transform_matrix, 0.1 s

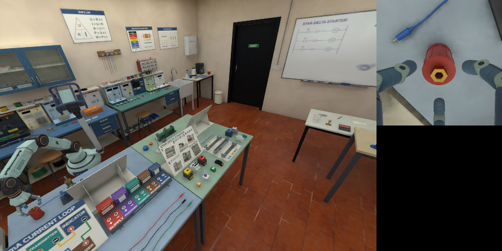R 560 -63 964, 0 1 -100, 50 87 1, 70, tips 0 -43 146, 38 22 146, -37 21 146. Base. Camera 1438 863 1894, -83 22 -52, 29 95 -7
matrix: -0.868 0.496 0.003 0.560 0.496 0.868 0.006 -0.063 0.000 0.007 -1.000 0.964; gripper: 0.070; thumb: 0.000 -0.043 0.146; index: 0.038 0.022 0.146; middle: -0.037 0.021 0.146
base: 0.000 0.000 0.000

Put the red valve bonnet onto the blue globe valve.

matrix: -0.868 0.496 -0.006 0.559 0.496 0.868 0.000 -0.064 0.005 -0.003 -1.000 0.931; gripper: 0.066; thumb: 0.000 -0.041 0.146; index: 0.035 0.020 0.146; middle: -0.035 0.020 0.146
